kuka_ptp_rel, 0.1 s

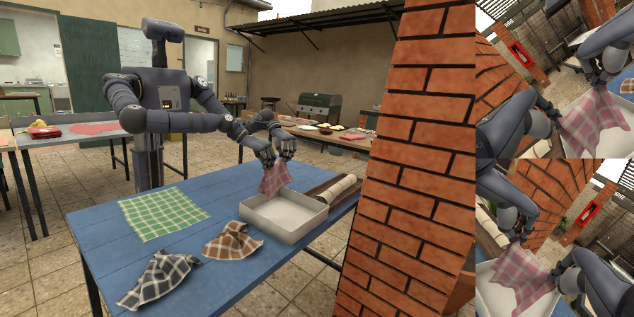R joints 75 22 -86 85 28 -51 67, 682 7 218, 31 16 -94, 90 25 34, 0, tips 12 47 122, 21 44 124, 4 56 127, -11 45 119, -27 49 109. L joints 40 18 -25 89 27 -62 12, 692 128 219, 30 -16 -94, -90 26 -34, 0, tips 13 -39 124, 21 -50 126, 6 -51 125, -12 -47 122, -27 -49 110. Torso joints 763. Base. Camera 1105 -740 529, -57 75 -32, 79 62 4

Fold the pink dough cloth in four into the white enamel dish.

R: PTP_REL {A1 0.09, A2 -0.11, A3 0.03, A4 -0.53, A5 0.29, A6 0.34, A7 -0.33}
L: PTP_REL {A1 0.31, A2 -0.20, A3 -0.07, A4 -0.62, A5 0.02, A6 0.22, A7 -0.16}
